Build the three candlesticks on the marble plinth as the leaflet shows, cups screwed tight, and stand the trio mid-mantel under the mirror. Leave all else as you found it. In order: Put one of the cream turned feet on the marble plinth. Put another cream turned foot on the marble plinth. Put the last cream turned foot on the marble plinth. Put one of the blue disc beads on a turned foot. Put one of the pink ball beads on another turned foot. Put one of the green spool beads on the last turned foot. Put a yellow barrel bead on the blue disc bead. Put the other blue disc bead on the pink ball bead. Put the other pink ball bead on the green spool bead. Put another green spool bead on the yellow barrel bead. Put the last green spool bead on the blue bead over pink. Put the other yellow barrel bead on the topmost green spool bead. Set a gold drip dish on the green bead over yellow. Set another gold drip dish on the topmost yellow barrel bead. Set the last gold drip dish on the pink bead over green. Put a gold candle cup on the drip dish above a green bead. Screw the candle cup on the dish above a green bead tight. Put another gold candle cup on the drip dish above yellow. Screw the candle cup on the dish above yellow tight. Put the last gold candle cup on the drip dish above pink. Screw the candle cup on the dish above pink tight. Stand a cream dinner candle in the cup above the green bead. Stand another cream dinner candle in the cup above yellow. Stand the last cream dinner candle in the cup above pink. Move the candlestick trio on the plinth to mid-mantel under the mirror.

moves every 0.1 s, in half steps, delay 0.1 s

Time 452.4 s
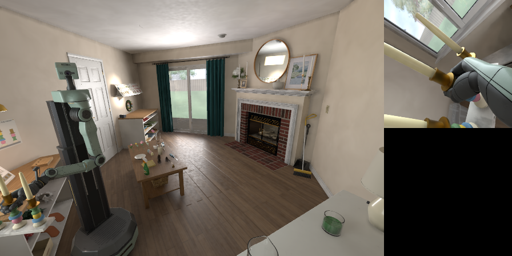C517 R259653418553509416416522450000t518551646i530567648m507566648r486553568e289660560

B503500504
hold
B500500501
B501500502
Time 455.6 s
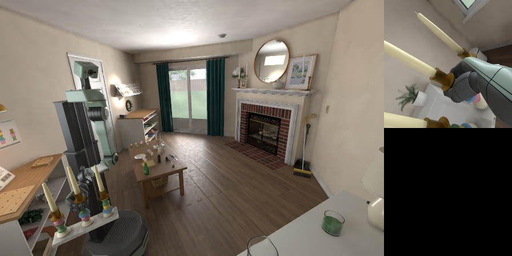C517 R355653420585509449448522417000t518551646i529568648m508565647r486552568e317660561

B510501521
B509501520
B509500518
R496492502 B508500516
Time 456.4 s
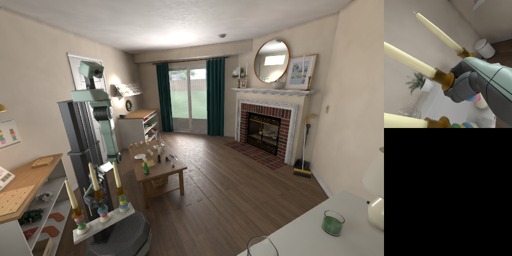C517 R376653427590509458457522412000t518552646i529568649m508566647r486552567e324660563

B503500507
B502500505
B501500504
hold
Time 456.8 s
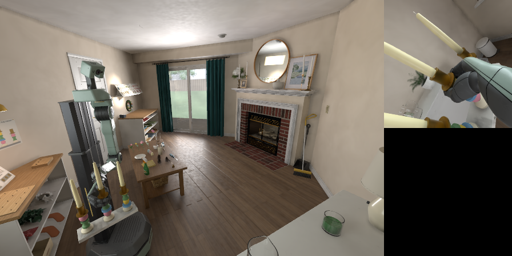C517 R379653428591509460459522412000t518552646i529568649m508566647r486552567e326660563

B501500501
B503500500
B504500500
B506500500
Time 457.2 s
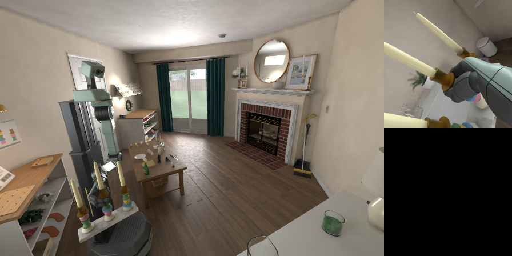C517 R380653429591509460459522412000t518552646i529568649m508566647r486552567e326660563

B507500500
B508500499
B509500499
B510500499
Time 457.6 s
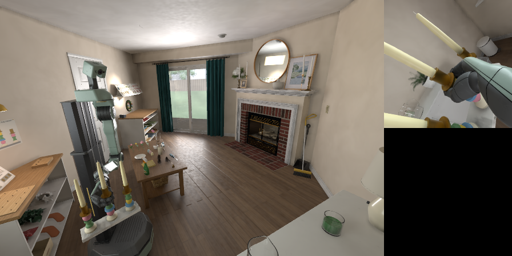C517 R384653429591509460459522412000t518552646i529568649m508566647r486552567e329660564

B510500499
B510500499
B510500499
B510500500
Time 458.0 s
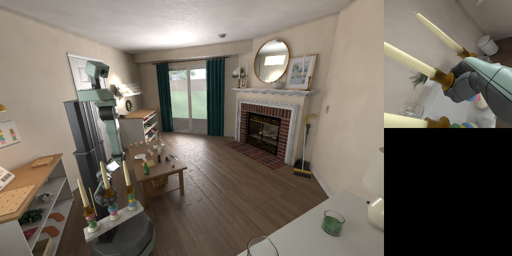C517 R388653429591509460459522412000t518552646i529568649m508566647r486552567e334660564

B509500500
B508500500
B507500500
B506500500
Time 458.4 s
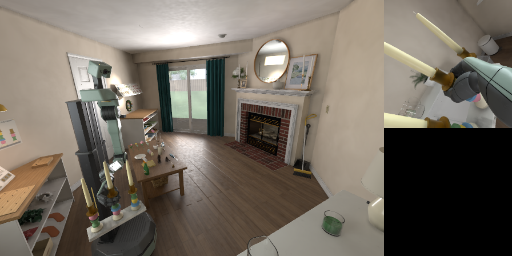C517 R392653429591509460459522412000t518552646i529568649m508566647r486552567e338660564

B504500501
B503500501
hold
hold
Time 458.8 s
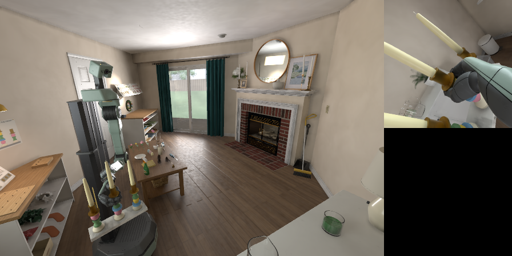C517 R394653430591509460459522412000t518552646i529568649m508566647r486552567e340660564

B501500500
B503500500
B505500500
B507500500
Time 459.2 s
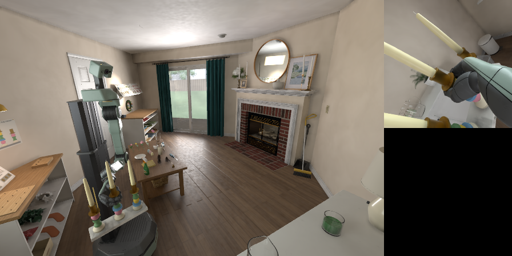C517 R394653430591509460459522412000t518552646i529568649m508566647r486552567e340660564

B508500500
B508500500
B509500500
B510500500
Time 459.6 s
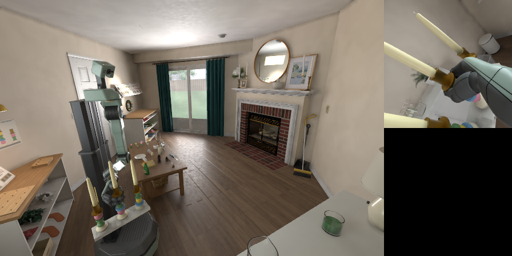C517 R398653430591509460459522412000t518552646i529568649m508566647r486552567e343660565

B510500499
B510500499
B510500500
B510500500
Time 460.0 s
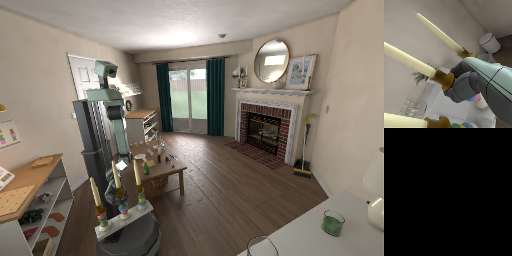C517 R402653430591509460459522412000t518552646i529568649m508566647r486552567e348660565

B509500500
B508500500
B507500500
B505500500
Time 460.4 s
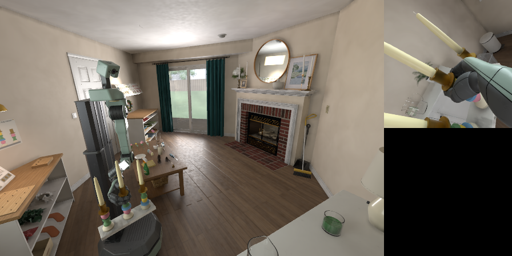C517 R406653431591509460459522412000t518552646i529568649m508566647r486552567e352660565

B504500500
B503500501
hold
hold
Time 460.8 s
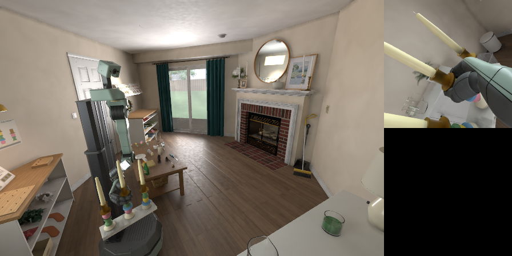C517 R408653431591509460459522412000t518552646i529568649m508566647r486552567e354660565

B502500500
B504500500
B505500500
B506500500
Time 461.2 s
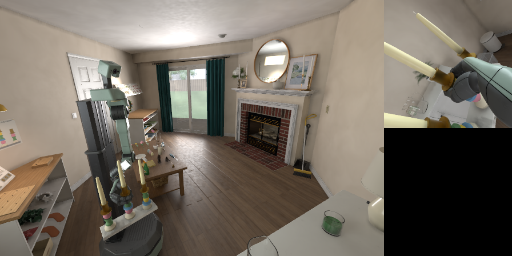C517 R409653431591509460459522412000t518552646i529568649m508566647r486552567e355660566

B508500500
B509500500
B509500499
B510500499
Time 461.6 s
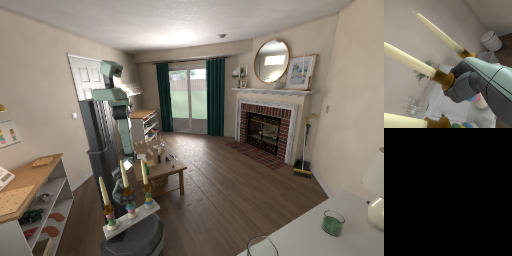C517 R412653431591509460459522412000t518552646i529568649m508566647r486552567e358660566

B510500500
B510500500
B510500500
B510500500
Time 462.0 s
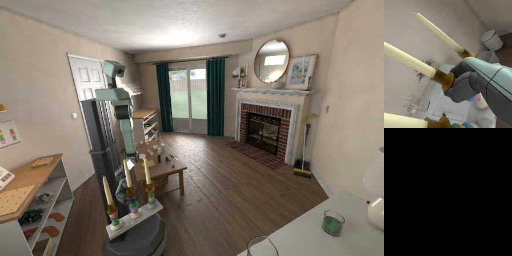C517 R417653431591509460459522412000t518552646i529568649m508566647r486552567e362660566

B508500500
B507500500
B507500500
B506500500
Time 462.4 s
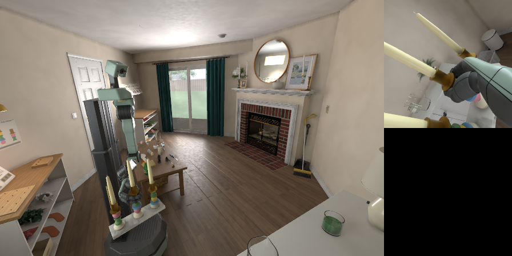C517 R420653432591509460459522412000t518552646i529568649m508566647r486552567e366660566

B504500500
hold
hold
B502500500
